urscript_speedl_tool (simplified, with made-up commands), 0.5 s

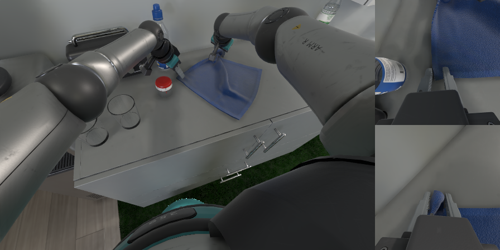R 155 418 673, 15 78 60, 83 23 -51, 29. L -33 409 513, 29 86 41, 70 10 -71, 21. Camera 1298, 0 84 54, 100 0 0

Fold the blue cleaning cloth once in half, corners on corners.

right: speedl(in_tool([0.059, 0.002, -0.083, -0.13, -0.06, 0.09]), a=5)
right: rq_move(120)
left: speedl(in_tool([0.051, 0.024, -0.085, 0.02, -0.02, -0.05]), a=5)
left: rq_move(120)
